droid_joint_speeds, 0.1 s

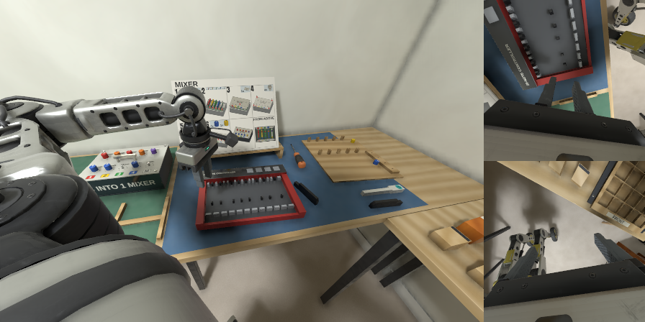R joints 34 101 -12 119 -71 105 -153, 292 -407 247, 0 0 -100, 0 -100 0, 110. L joints 89 92 -83 131 -86 94 -30, 295 353 138, 0 0 -100, -94 -34 0, 32. Torso joints 388. Base. Head 40 37. Camera 106 56 455, 61 51 -61, 64 -77 0

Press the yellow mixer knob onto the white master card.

[-0.09, -0.07, 0.10, -0.03, -0.04, 0.05, 0.01, 0.00, -0.01, -0.04, -0.01, -0.03, -0.01, 0.00, 0.01, 0.71, 0.000, 0.032, -0.001, -0.06, 0.00, 0.00]
